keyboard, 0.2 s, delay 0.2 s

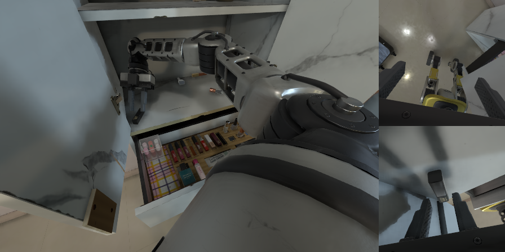R -195 303 398, -7 77 -63, 99 0 -11, 33. L -371 44 13, 1 100 1, 57 -2 82, 110. Base. Head -50 45. Camera 1314, 0 71 71, 100 0 0

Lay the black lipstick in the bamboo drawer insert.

R> f8 w1
